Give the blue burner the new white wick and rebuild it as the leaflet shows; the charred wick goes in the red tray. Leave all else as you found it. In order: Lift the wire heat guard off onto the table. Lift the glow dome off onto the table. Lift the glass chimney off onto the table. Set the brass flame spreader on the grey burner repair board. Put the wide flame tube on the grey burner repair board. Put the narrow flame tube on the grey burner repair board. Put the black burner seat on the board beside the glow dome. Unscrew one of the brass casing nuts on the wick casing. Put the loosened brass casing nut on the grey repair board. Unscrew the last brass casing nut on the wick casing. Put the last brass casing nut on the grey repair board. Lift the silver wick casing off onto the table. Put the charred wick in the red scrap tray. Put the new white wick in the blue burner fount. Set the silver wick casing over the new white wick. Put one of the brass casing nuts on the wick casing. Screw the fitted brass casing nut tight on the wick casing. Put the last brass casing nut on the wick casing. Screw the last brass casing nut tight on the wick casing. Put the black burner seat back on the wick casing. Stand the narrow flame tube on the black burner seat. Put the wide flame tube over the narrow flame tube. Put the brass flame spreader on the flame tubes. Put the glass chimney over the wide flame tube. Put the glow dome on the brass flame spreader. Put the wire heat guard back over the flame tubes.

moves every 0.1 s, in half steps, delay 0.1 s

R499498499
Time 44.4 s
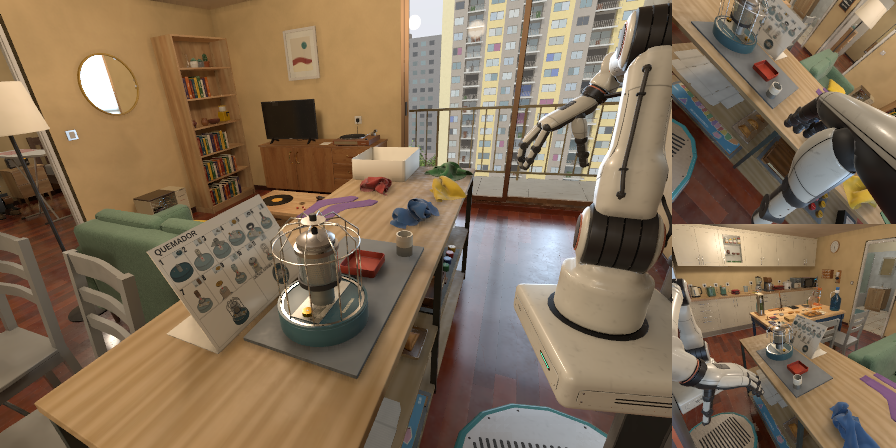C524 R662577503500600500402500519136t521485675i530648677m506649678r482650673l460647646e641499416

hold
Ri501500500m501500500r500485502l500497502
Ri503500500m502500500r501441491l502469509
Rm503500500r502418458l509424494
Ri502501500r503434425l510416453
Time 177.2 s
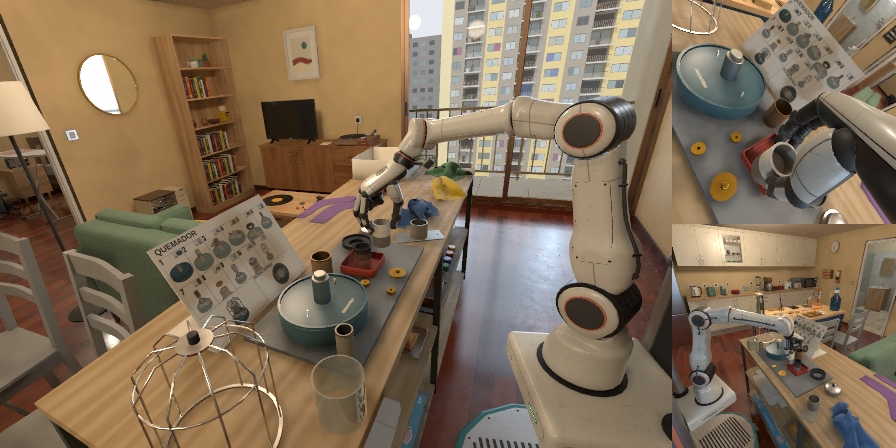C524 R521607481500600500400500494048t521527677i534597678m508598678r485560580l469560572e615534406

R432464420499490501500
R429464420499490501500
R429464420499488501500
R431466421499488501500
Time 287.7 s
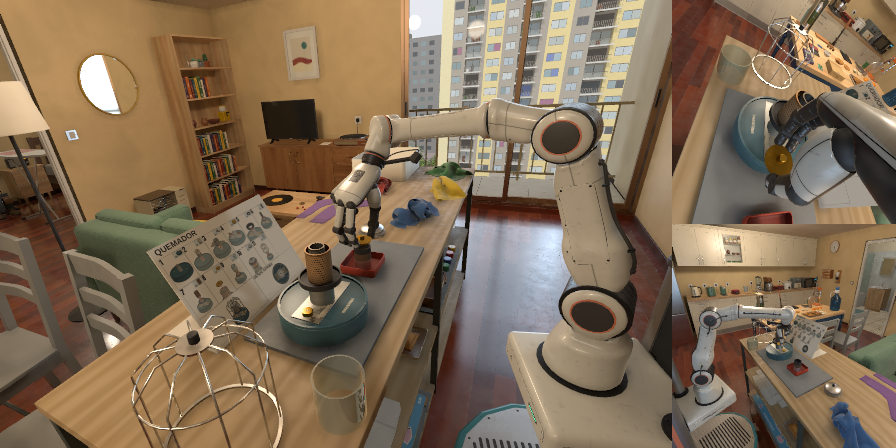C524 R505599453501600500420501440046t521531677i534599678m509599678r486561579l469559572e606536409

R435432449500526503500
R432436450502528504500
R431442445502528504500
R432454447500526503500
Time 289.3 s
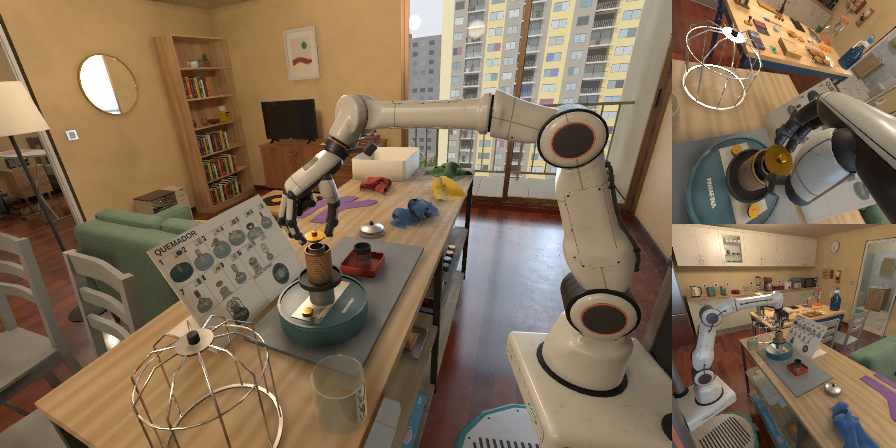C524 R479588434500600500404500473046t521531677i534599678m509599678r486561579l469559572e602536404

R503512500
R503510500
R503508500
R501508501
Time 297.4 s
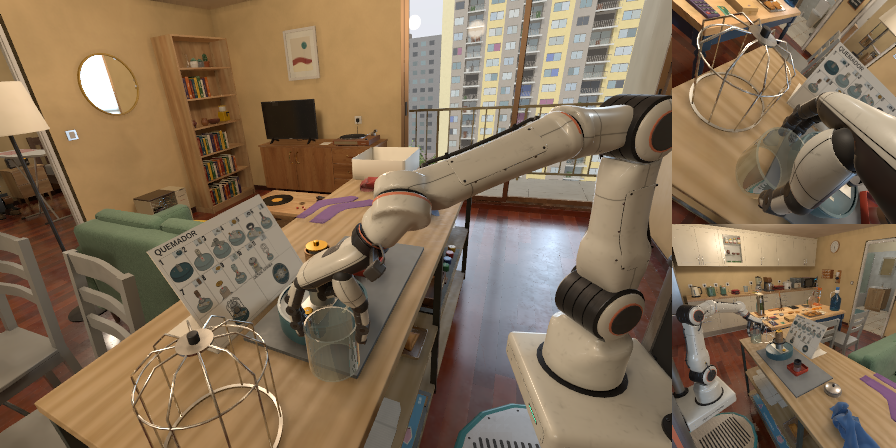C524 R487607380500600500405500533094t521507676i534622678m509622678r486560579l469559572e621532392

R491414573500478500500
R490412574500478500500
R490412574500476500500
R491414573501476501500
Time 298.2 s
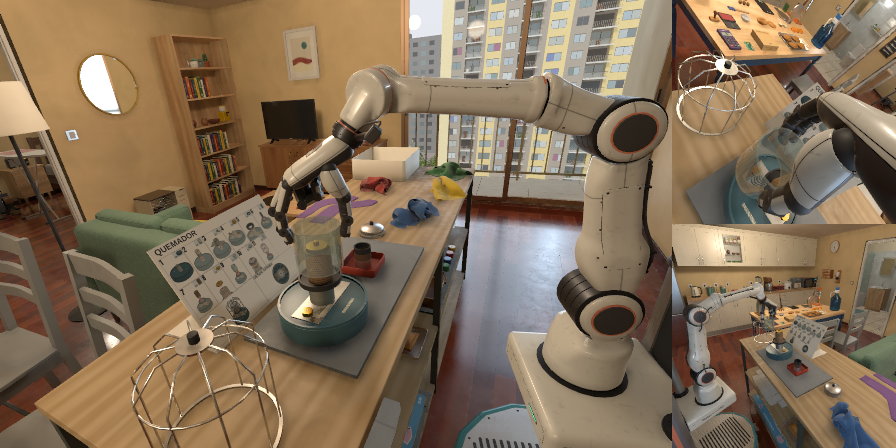C524 R482571412500600500400500497094t521507676i534622678m509622678r486561579l469559572e612533396

R490468588500472500500
R489494584500474500500
R491532570501478499500
R495566550501484499500
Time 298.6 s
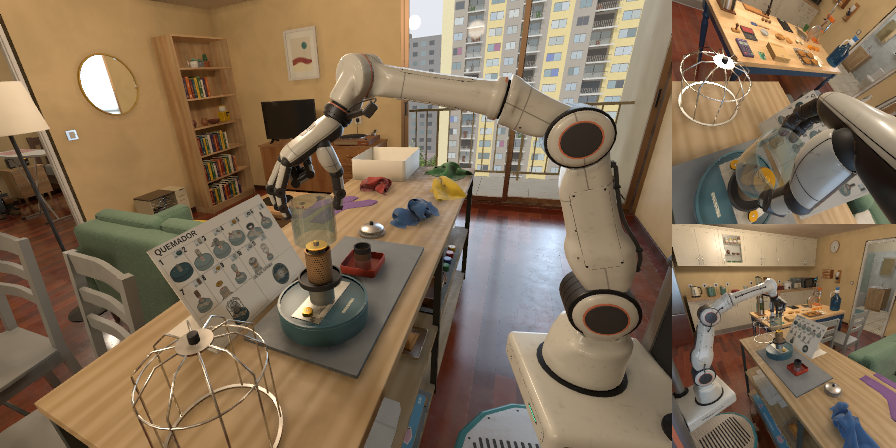C524 R479570430500600500403500477094t521507676i534622678m509622678r486561579l469559572e601536403

R499588528500492500500
R502592513500496500500
R503572503
R503546500
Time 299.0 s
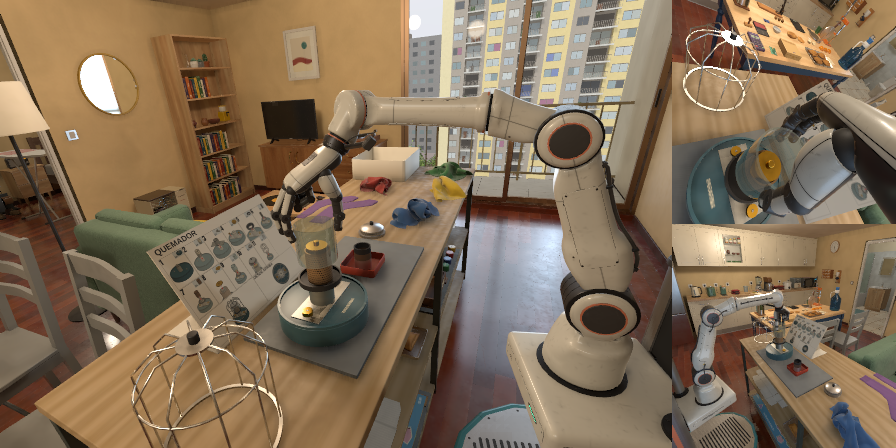C524 R479589434500600499404500472094t521507676i534622678m509622678r486561579l469559572e602536404

R504518498
R503504497
hold
hold
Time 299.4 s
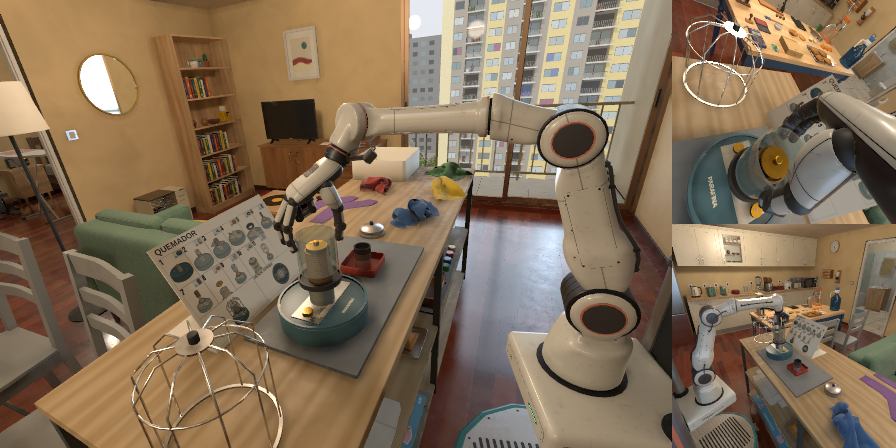C524 R479592434500600500404500472094t521507676i534622678m509622678r486561579l469559572e602536404

hold
hold
hold
R504496498
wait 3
R504506498501500501500
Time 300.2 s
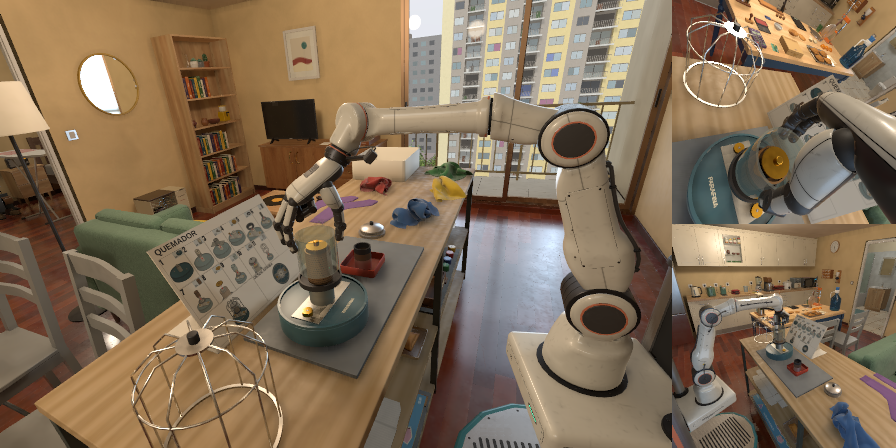C524 R479592434500600500404500473094t521507676i534622678m509622678r486561579l469559572e602536404

R504516498500500503500
R504518498500500503500
R503516500
R503512500
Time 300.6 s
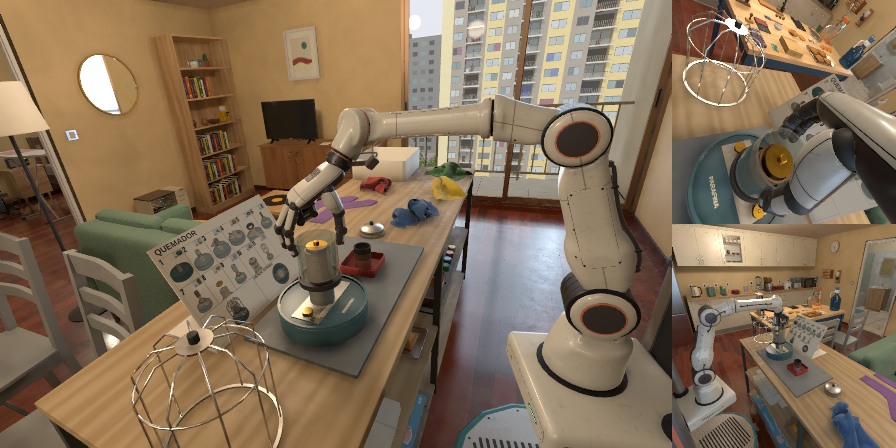C524 R479595434499600500404499473094t521507676i534622678m509622678r486561579l469559572e604535403

R501510499
R503508500
R501508501
R501508501
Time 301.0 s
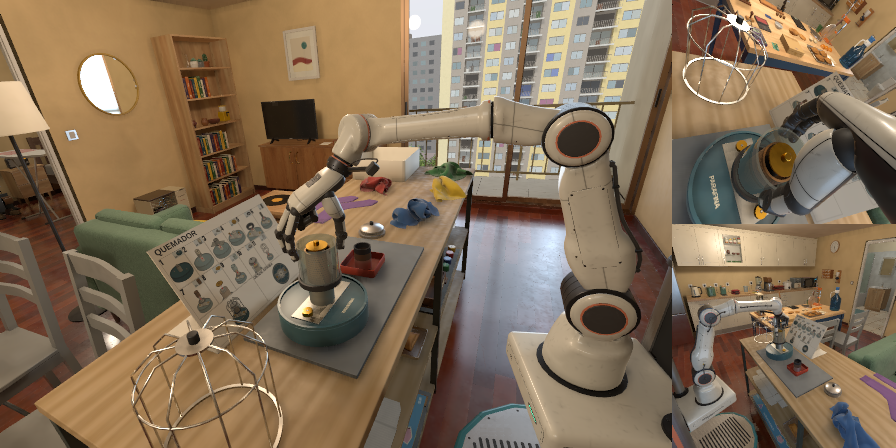C524 R479598433499600500404499473094t521507676i534622678m509622678r486561579l469559572e604535403

R503506500
R503502500
hold
hold
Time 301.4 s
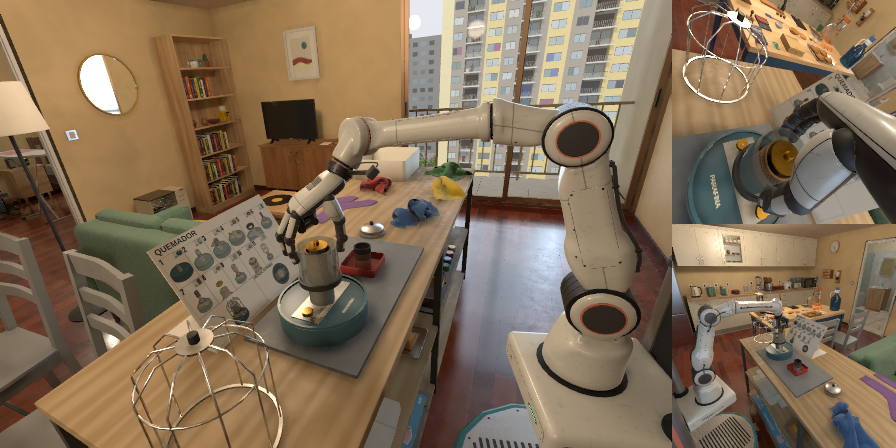C524 R479599434499600500404499473095t521506676i534622678m509622678r486561579l469559572e604535403

Rt500509500i500495500m500496500
R504498498t499500500i500500501m500499500
Rt500499500i500501500m500501500
Rt500499500i500502500m500502500
R501496499t500498500i500502500m500502500
R501492499t500498500i500503500m500503500
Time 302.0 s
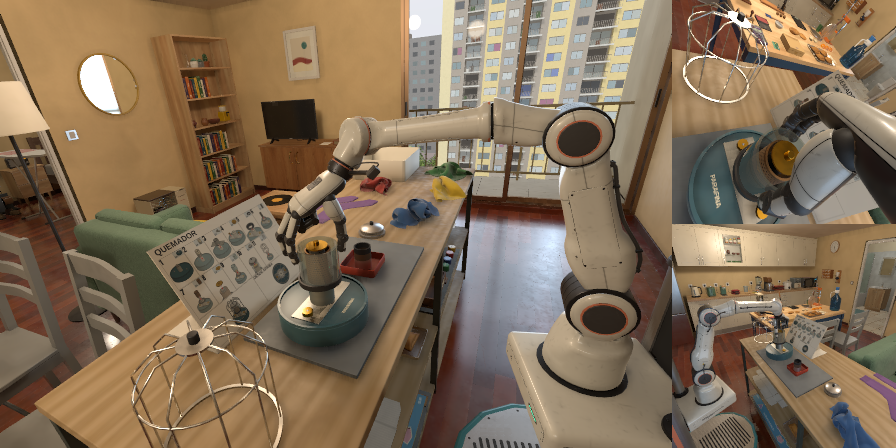C524 R479599433499600500404499473100t521504676i534625678m509625678r486561579l469559572e604535403

R503478500t501492500i500509500m500509500r500498505l501498504
R503460500t500491500i500511499m500512500l500498504
R501442501t500495500r500498509l501497508
R505436507500502500500r500498507l500499505
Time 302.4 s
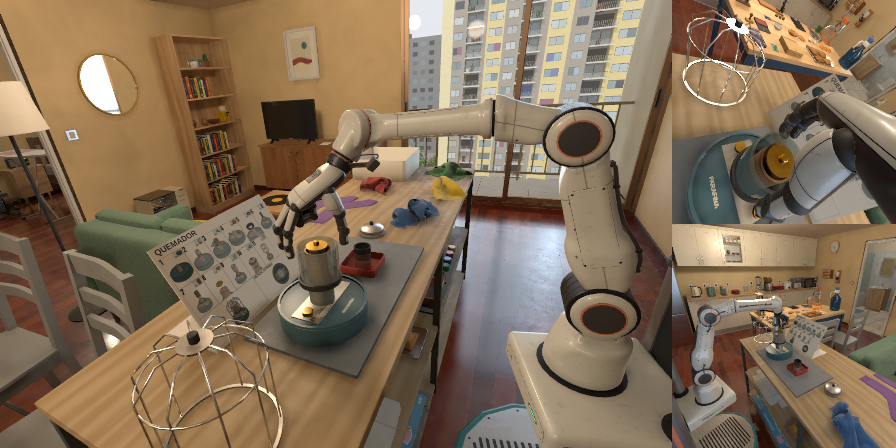C524 R479593433498600500404499473119t521495676i534635678m509635678r486559584l469557576e604535403

R513450531500508500500r499500505l500500504
R521474557500514500500r500500503l501500502
R530500583499518499500r500500503l501499503
R535516596499522499500l501500502
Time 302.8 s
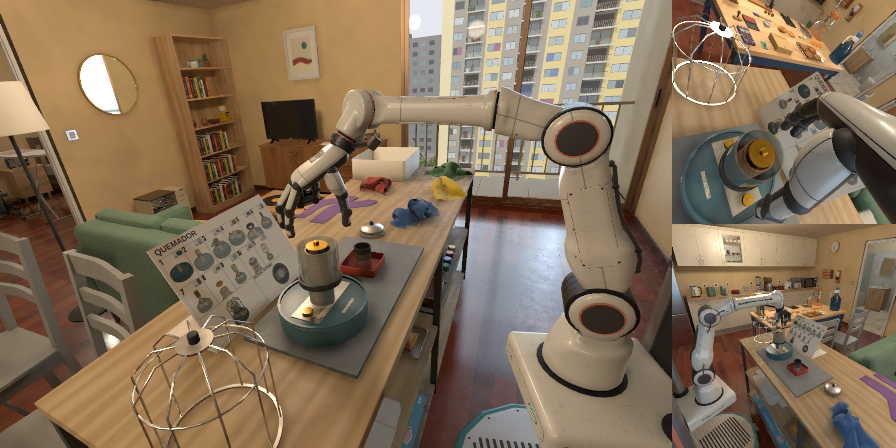C524 R483585445499600500402499481120t521496676i534637678m509637678r486558592l470556583e605535405

R536528603500524500500r500499502l500500502
R536530600501522499500
R535534596501522499500
R533534592503522500500
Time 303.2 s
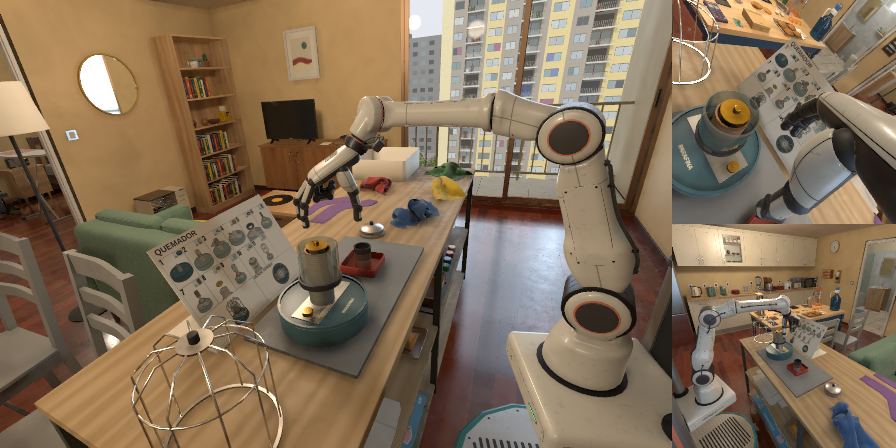C524 R491592466499600499400499499120t521496676i534637678m509637678r486557594l469556585e605536409

R533534586503520500500
R530532581503518500500
R528532576501518499500
R529532578501518499500
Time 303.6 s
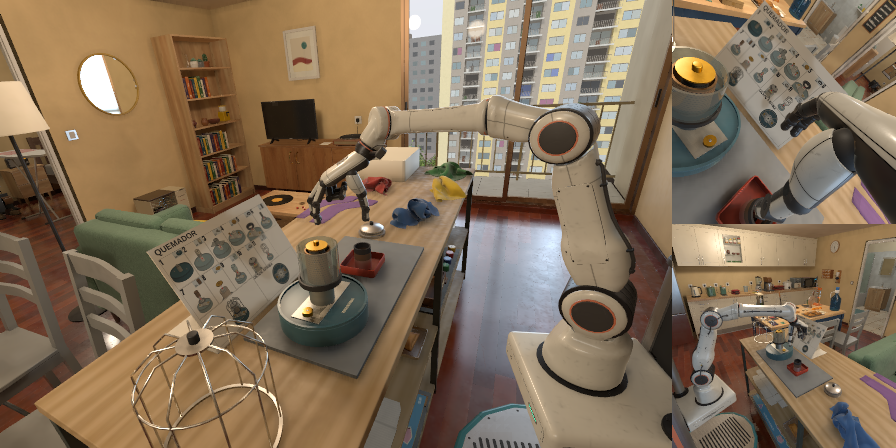C524 R497600485499600499401499513120t521496676i534637678m509637678r486557594l469556585e605537413

R528530579503518500500
R528532579503520500500
R528530576503520500500
R529532578503518500500
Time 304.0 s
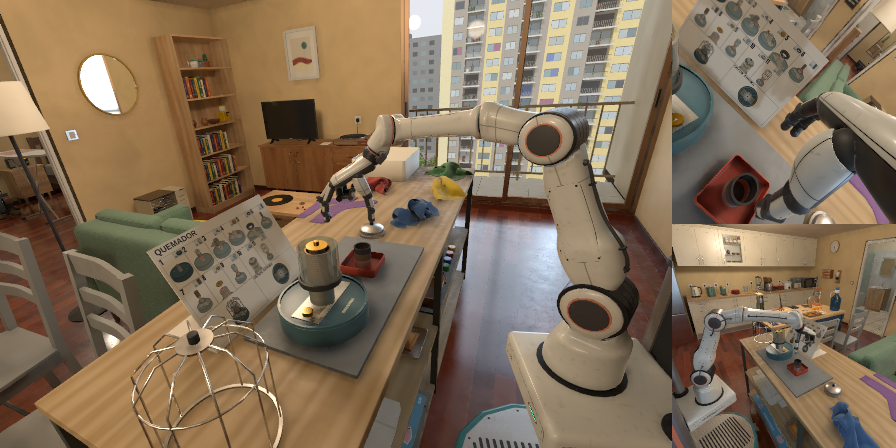C524 R503607502500600500404500527120t521496676i534637678m509637678r486557594l469556585e603539419

R529530578503518500500
R529530578503518500500
R529532578501518501500
R528532579501518501500
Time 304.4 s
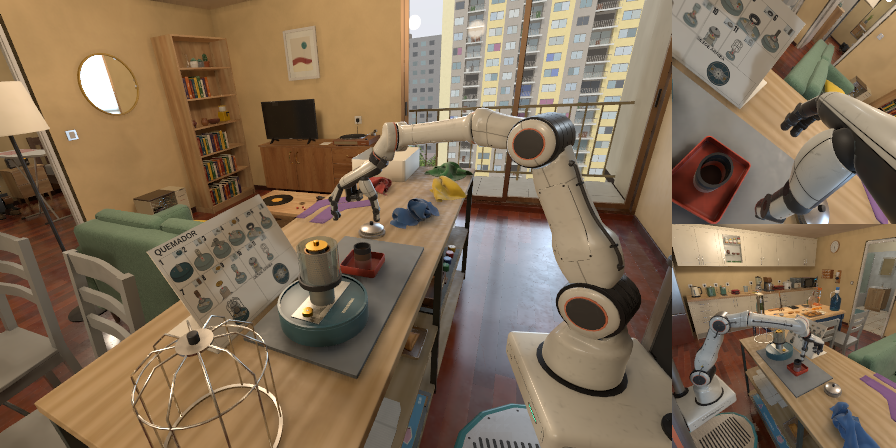C524 R510614519499600500408500540120t521496676i534637678m509637678r486557594l469556585e602542427

R527530578501518499500
R527530578503518500500
R528530579503520500500
R528530576503520500500
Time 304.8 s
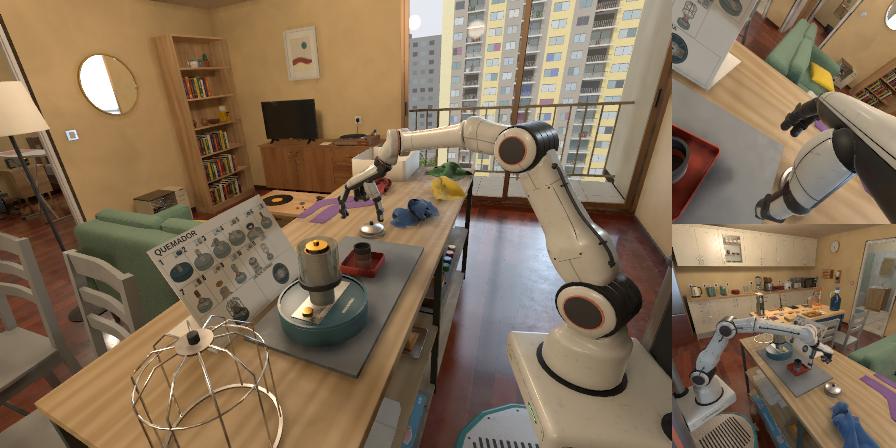C524 R515620535500600499414500551120t521496676i534637678m509637678r486557594l469556585e600546434

R528530576503518500500
R528530576503518500500
R528530576503518500500
R525528571503518500500
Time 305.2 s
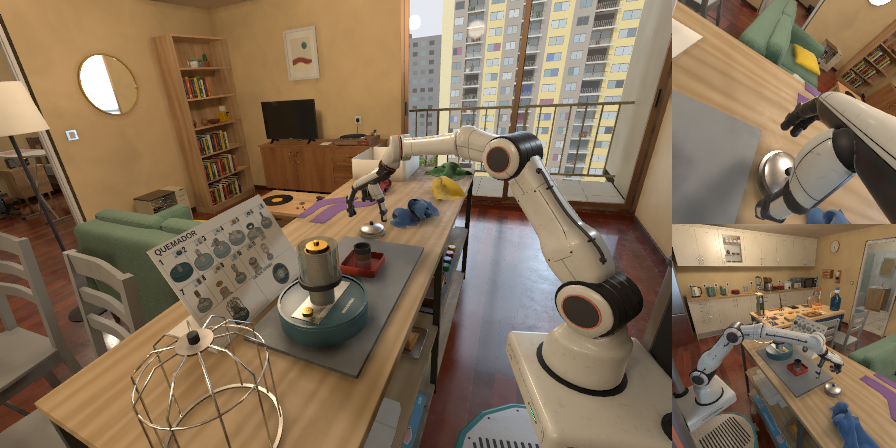C524 R522628554500600499423501564120t521496676i534637678m509637678r486557594l469556585e598556446

R520522558503514500500
R513514539503510500500
R507504517
R502498504
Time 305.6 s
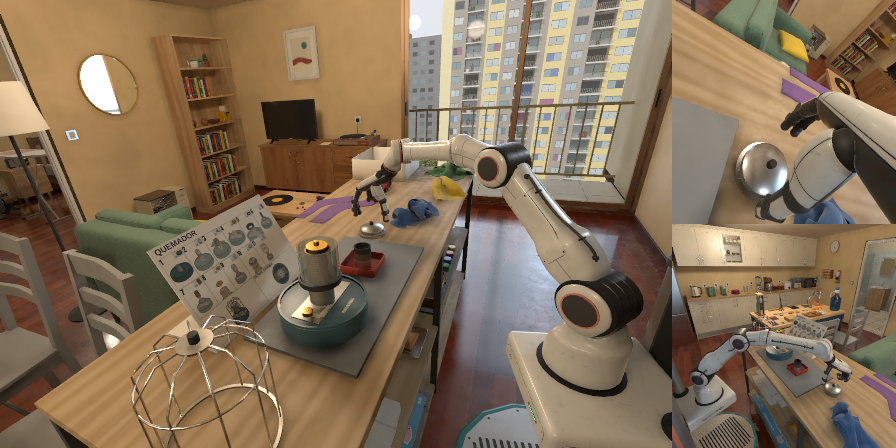C524 R525632564500600499428501570120t521496676i534637678m509637678r486557594l469556585e597561452

hold
R500498497501500501500
hold
hold
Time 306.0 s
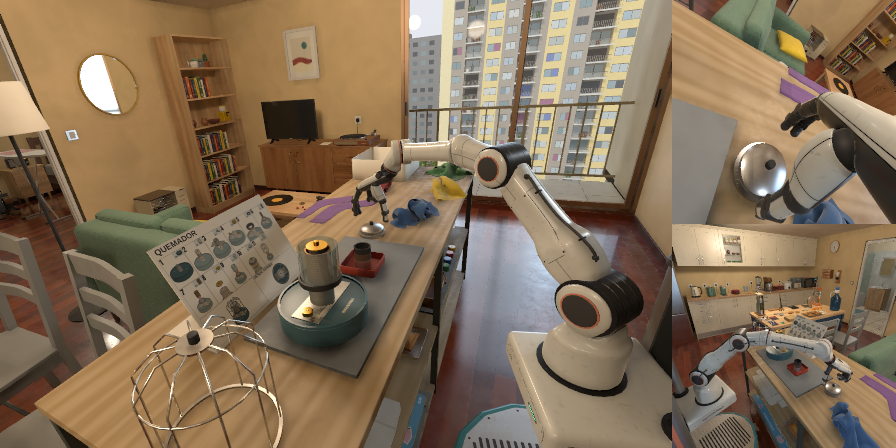C524 R525632564500600500428500570120t521496676i534637678m509637678r486557594l469556585e597561452

R501496499
hold
R503506497t500506500i500493500m500495500
R503522497
R503536497t500506500i500493500m500495500
R503546497t500506500i500493500m500495500
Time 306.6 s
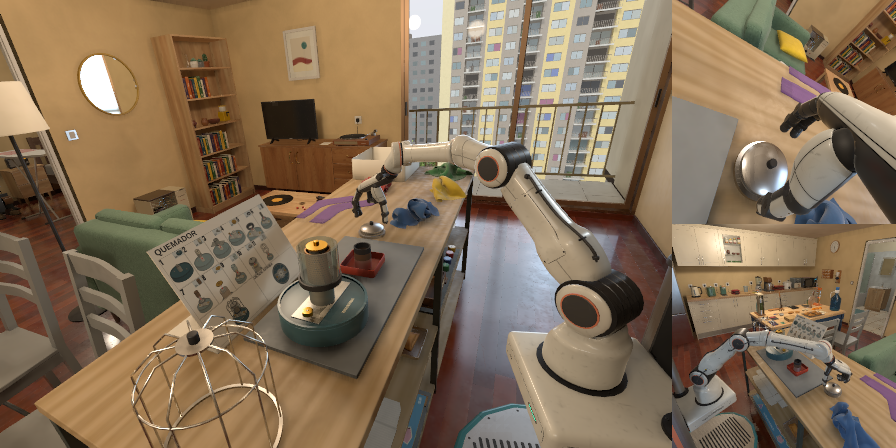C524 R525636564500600500428500570109t521501676i534630677m509633678r486557594l469556585e597561452

R501546496t500506500i500493500m500495500
R501538496t500505500i500493500m500495500
R501524496t500505500i500493500m500495500
Rt500505500i500498500m500495500
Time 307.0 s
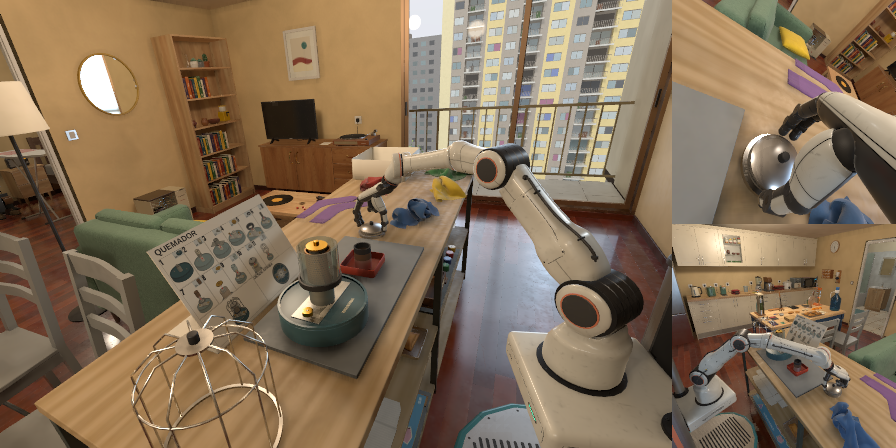C524 R525645563500600500428500570095t521508676i534622677m509627678r486557594l469556585e597562453

R501500499t500500501m500495500
Rt500499500m500495500
Rm500495500
Rt500503500i499497501m500499500
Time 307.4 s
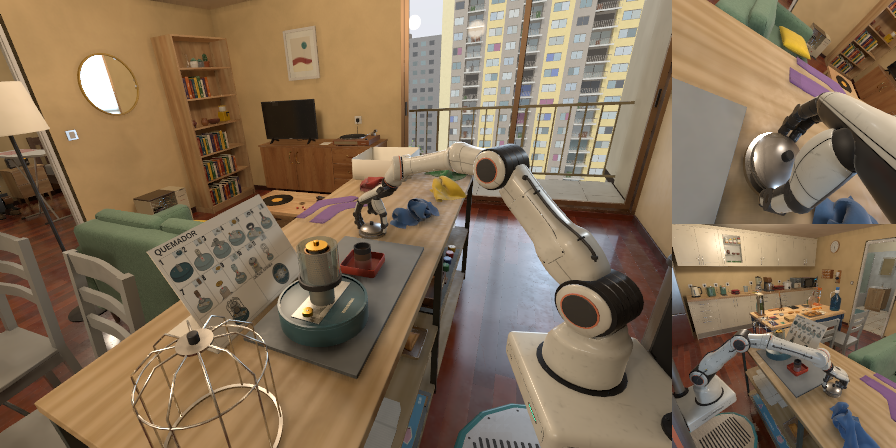C524 R525646563500600500428500570092t521508677i534621677m509621678r486557594l469556585e597562453

Rt500509500i499495500m500497499r500501497l501500497
Rt501515500i499492500m500495499r500500496l501501496
Rt501516500m500493499r500500496
Rt501517500i500491500m500491499r500500496l501501496
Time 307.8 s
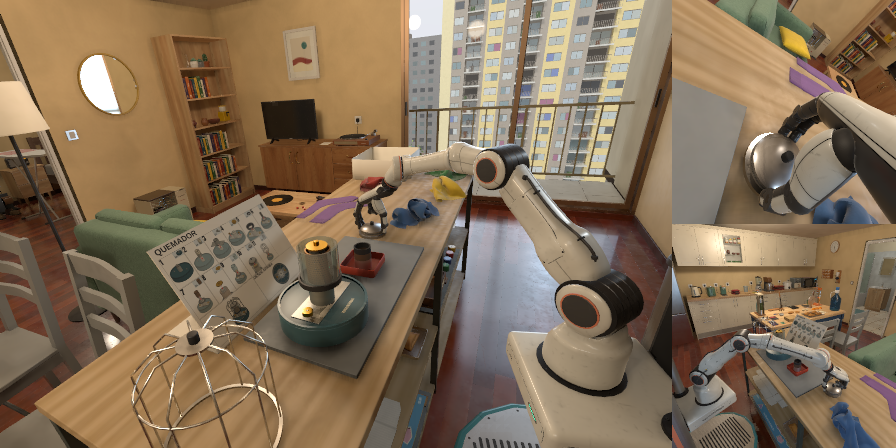C524 R525646563500600500428500570090t521509677i534619678m509621678r486557591l470556582e597562453

Rr500500496
Rr500501496l501501497
Rr500501496l500501497
hold
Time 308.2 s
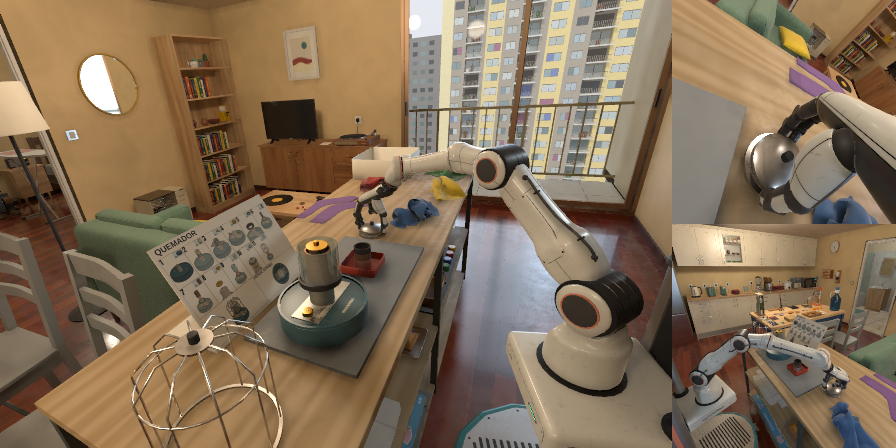C524 R525646563500600500428500570089t521509677i534618678m509621678r486557586l470557578e597562453

Rr499501496l500501497
hold
Rr499501497l500501497
R501496496
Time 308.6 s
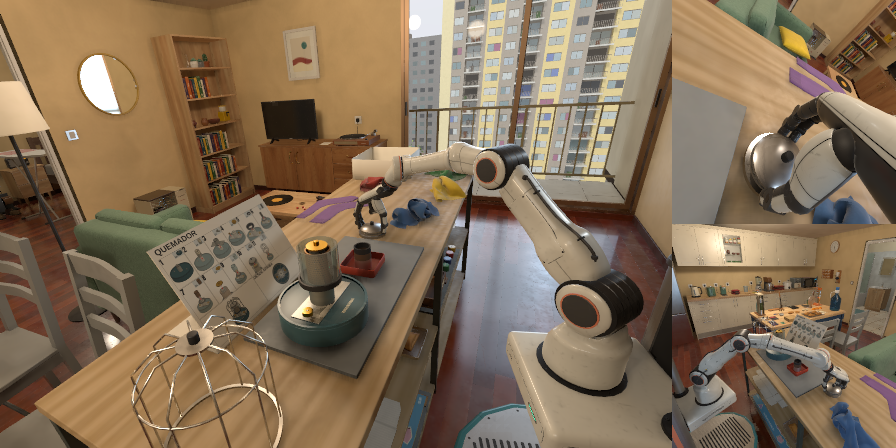C524 R525646563500600500428500570089t521509677i534618678m509621678r486559581l470559574e597562453

Rr500502499
hold
R501494499
R501482499
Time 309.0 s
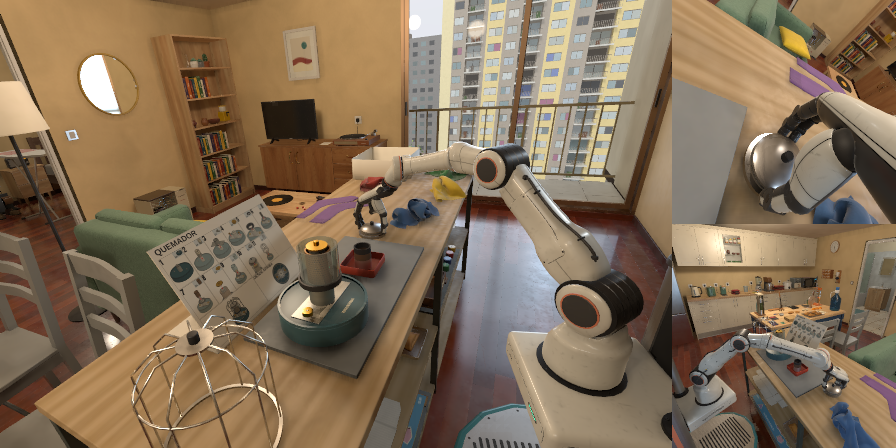C524 R525646563500600500428500570089t521509677i534618678m509621678r486560580l469559572e597562452

R500466494
R493450478500494500500
R486442455500490500500
R478438432500486500500
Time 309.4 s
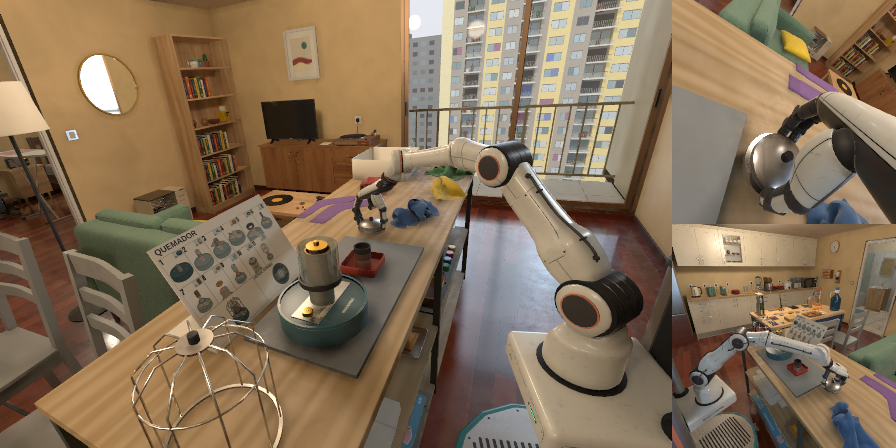C524 R523637559500600500426500567089t521509677i534618678m509621678r486560580l469559572e598558449

R473440416500482500500
R471444409500478500500
R470448408499478499500
R468450407497478500500
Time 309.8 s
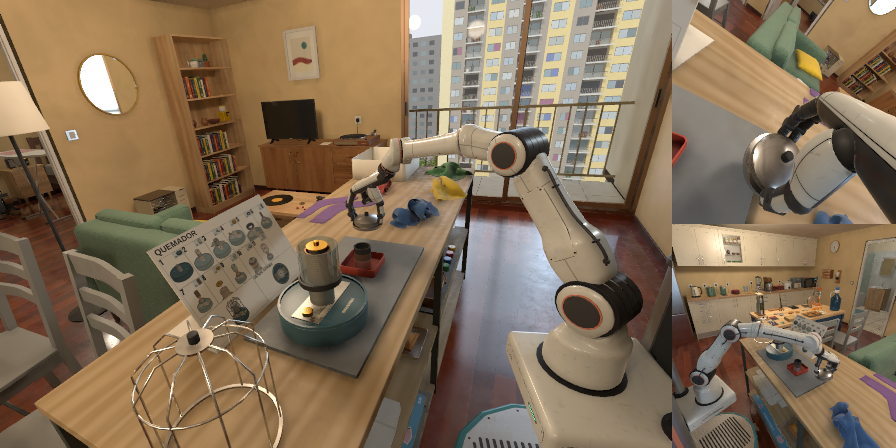C524 R517625540500600501417499555089t521509677i534618678m509620678r486560580l469559572e600549437

R468450407497478500500
R471450409497480500500
R470448405497480500500
R470448405499478499500
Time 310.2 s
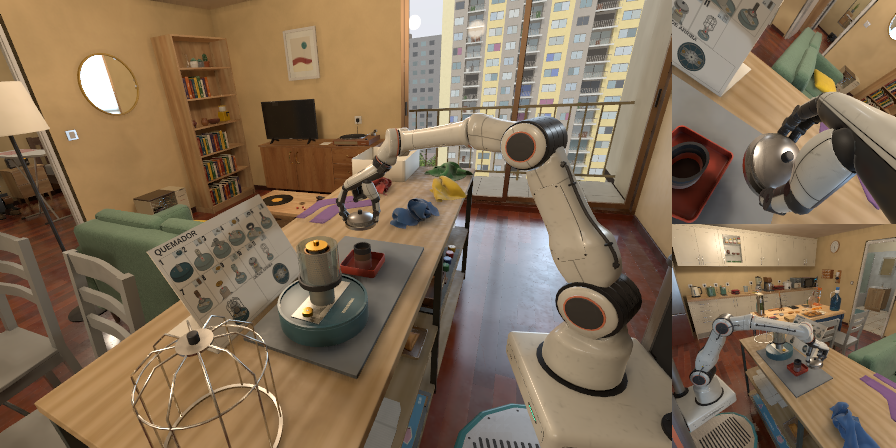C524 R510615521499600501409499542089t521509677i534618678m509620678r486560580l469559572e602542427

R470450408499478499500
R470450408496478499500
R470450408496478499500
R468448407497478500500
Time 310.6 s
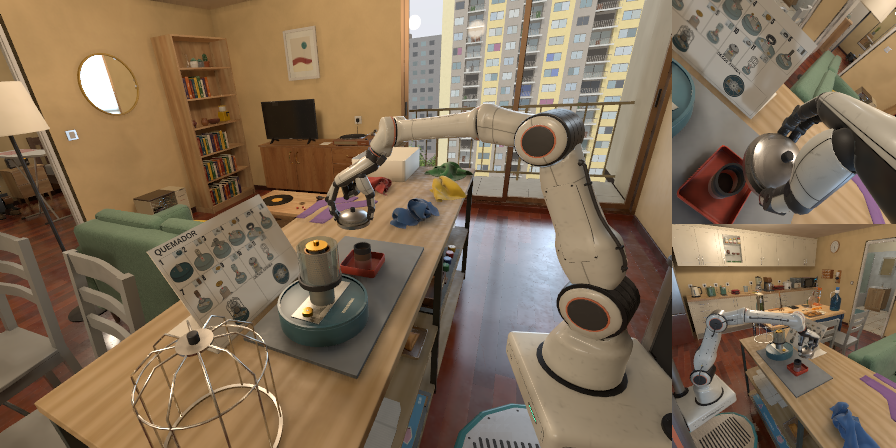C524 R503604501500600501404500526089t521509677i534618678m509620678r486560580l469559572e604539418

R470450408497480500500
R470450408497480500500
R468448407497478500500
R468450407497478500500
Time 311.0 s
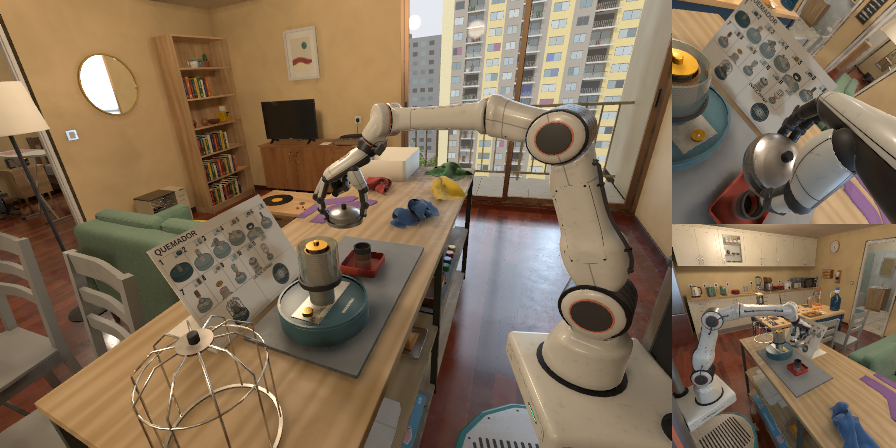C524 R496594481500600501401500511089t521509677i534618678m509620678r486560580l469559572e605537412

R470450408497478500500
R470452408497478500500
R468456407497478500500
R468458404499478501500
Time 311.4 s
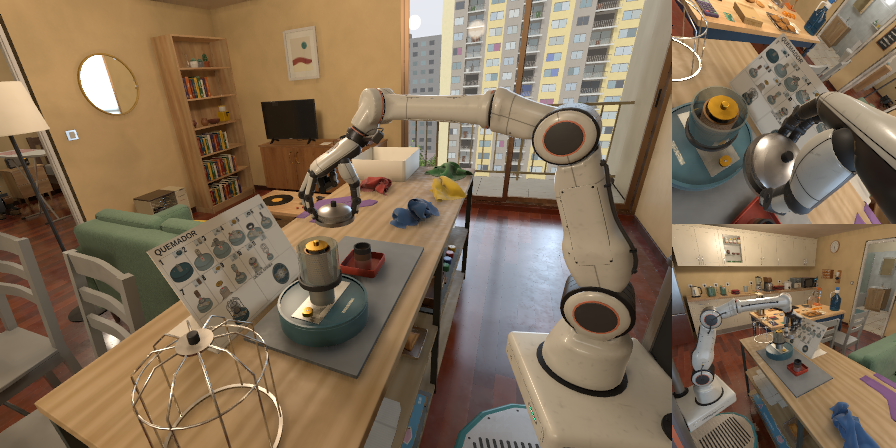C524 R489584461500600500400500494089t521509677i534618678m509620678r486560580l469559572e604536408

R468460404500478500500
R468464404499478499500
R469472410497480500500
R475490426497484500500
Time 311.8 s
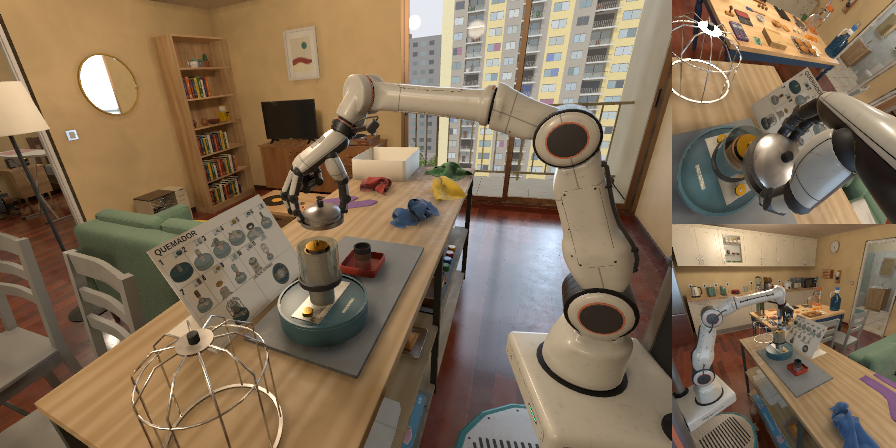C524 R482577443501600501402501480089t521509677i534618678m509620678r486560580l469559572e602536406

R485506446497488500500
R493520472499492501500
R500526492
R503518500t502517500i499492500r499501499
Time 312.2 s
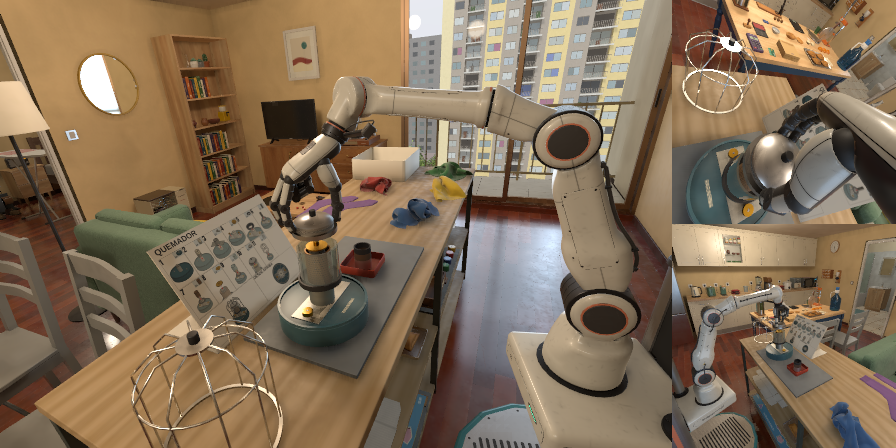C524 R479580433500600501404501472089t521509677i534618678m509620678r486560580l469559572e601536404

hold
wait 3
R501498501
R503500503
hold
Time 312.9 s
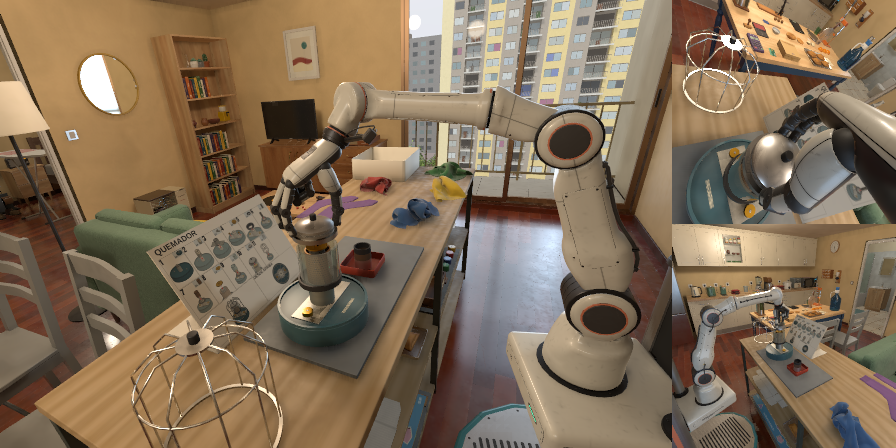C524 R479581434500600500404500472089t522509677i534618678m509621678r485561579l469559572e601536404

hold
hold
R504514498499500499500
R504528496
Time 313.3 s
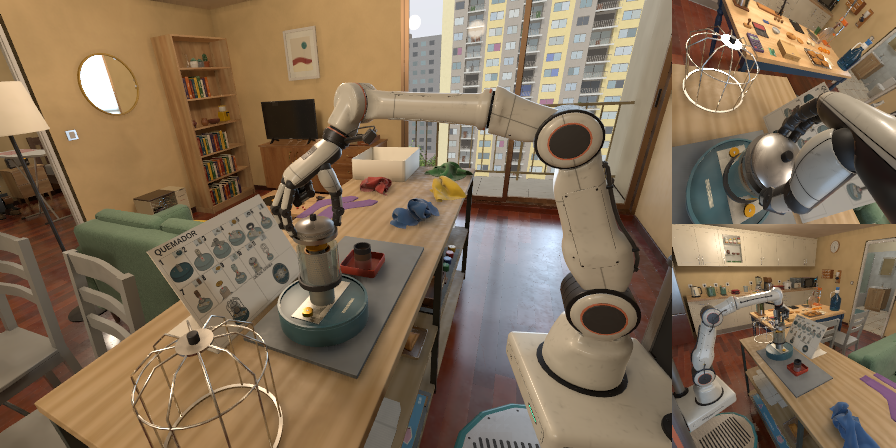C524 R479582434500600500404500472089t522509677i534618678m509621678r485561579l469559572e601536404

R503530497499500499500
R503518500
R503512500
R503510500
